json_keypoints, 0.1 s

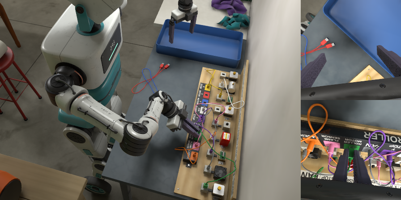R 536 -80 63, 71 -1 -70, 1 100 0, 12. L 359 419 178, 0 0 -100, 64 77 0, 128. Base. Camera 485 -725 1124, -15 58 -80, 97 26 1
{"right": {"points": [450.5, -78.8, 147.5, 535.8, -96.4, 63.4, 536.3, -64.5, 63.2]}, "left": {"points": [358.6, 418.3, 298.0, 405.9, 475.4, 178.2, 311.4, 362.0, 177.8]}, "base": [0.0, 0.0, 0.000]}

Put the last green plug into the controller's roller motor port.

{"right": {"points": [452.0, -79.3, 144.3, 535.9, -90.6, 58.7, 536.2, -70.6, 58.7]}, "left": {"points": [359.2, 418.3, 297.8, 406.4, 475.5, 177.9, 311.7, 361.8, 177.7]}, "base": [-0.1, 0.0, 0.000]}
